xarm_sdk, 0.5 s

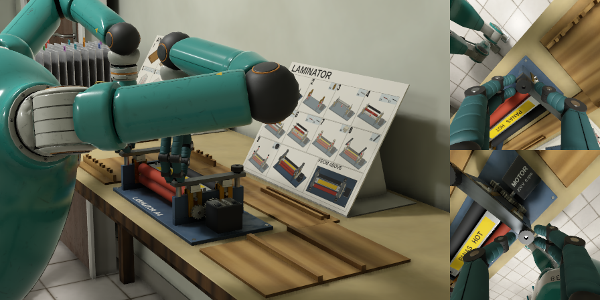R 344 -117 914, 0 0 -100, -72 -70 0, 30, tips 0 -24 145, 12 22 146, -12 23 147. L 347 150 914, 0 0 -100, 75 66 0, 30, tips 0 24 145, 12 -23 147, -12 -23 147. Base. Camera -274 -1378 1308, 48 84 -24, 87 -50 0
right.set_servo_cartesian([344.4, -117.0, 913.7, 179.9, 0.0, -45.9])
right.set_gripper_position(200)
right.move_thumb(0.0, -24.0, 145.2)
right.move_index(11.5, 22.4, 146.3)
right.move_middle(-11.5, 23.1, 146.9)
left.set_servo_cartesian([346.9, 150.4, 913.8, 179.8, 0.1, 131.2])
left.set_gripper_position(202)
left.move_thumb(0.0, 24.0, 145.3)
left.move_index(11.5, -23.0, 146.6)
left.move_middle(-11.5, -23.0, 146.5)
base.move(0.0, 0.0, 0.0)

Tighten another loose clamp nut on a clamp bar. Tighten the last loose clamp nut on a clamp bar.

right.set_servo_cartesian([343.0, -116.4, 913.9, 179.9, 0.1, -7.0])
right.set_gripper_position(198)
right.move_thumb(0.0, -24.7, 144.4)
right.move_index(11.5, 22.0, 146.2)
right.move_middle(-11.5, 22.9, 146.9)
left.set_servo_cartesian([346.2, 151.3, 913.8, 179.9, 0.1, 170.0])
left.set_gripper_position(201)
left.move_thumb(0.0, 24.7, 145.2)
left.move_index(11.5, -23.1, 146.5)
left.move_middle(-11.5, -22.4, 146.4)
base.move(0.2, 0.2, 0.0)
